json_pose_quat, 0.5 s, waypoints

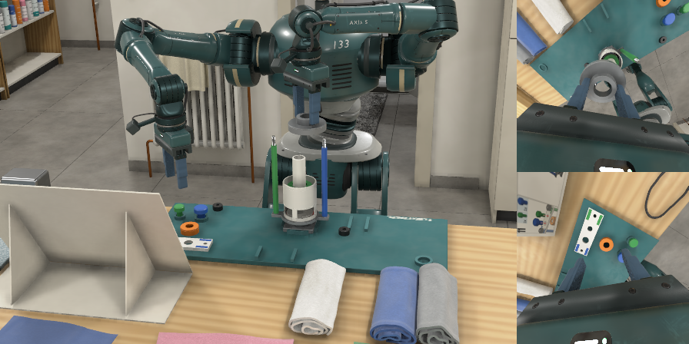R 512 -266 164, 0 1 -100, -77 -64 -1, 66. L 442 26 300, 0 0 -100, -72 -70 0, 46. Base. Camera 2061 303 886, -89 -22 -40, -22 98 -4
{"right": {"position": [0.512, -0.266, 0.164], "rotation": [0.003, -0.905, 0.426, 0.000], "gripper": 0.066}, "left": {"position": [0.442, 0.026, 0.300], "rotation": [0.002, -0.921, 0.390, 0.000], "gripper": 0.046}, "base": [0.000, 0.000, 0.000]}

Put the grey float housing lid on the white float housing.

{"right": {"position": [0.512, -0.266, 0.165]}, "left": {"position": [0.427, 0.002, 0.242], "rotation": [0.000, -0.921, 0.389, -0.003], "gripper": 0.037}}
